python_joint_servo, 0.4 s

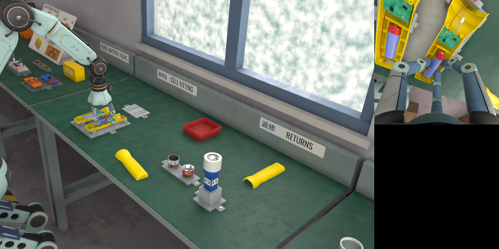R joints 0 16 109 0 44 77, 433 0 44, 0 0 -100, 23 -97 0, 23, tips 0 -23 146, 15 10 145, -15 10 145. Torso joints 161. Base. Camera 4 -1458 866, 44 75 -49, 87 -49 4
arm.servo_j([-0.001, 0.287, 1.902, -0.003, 0.762, 1.347])
arm.gripper.move(0.023)
arm.move_thumb(0.000, -0.023, 0.146)
arm.move_index(0.015, 0.010, 0.145)
arm.move_middle(-0.015, 0.010, 0.145)
torso.move(0.161)
base.move(0.000, 0.000, 0.000)

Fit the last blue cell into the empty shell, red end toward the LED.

arm.servo_j([-0.036, 0.241, 1.905, -0.005, 0.797, 1.374])
arm.gripper.move(0.037)
arm.move_thumb(0.000, -0.027, 0.146)
arm.move_index(0.023, 0.014, 0.147)
arm.move_middle(-0.023, 0.014, 0.147)
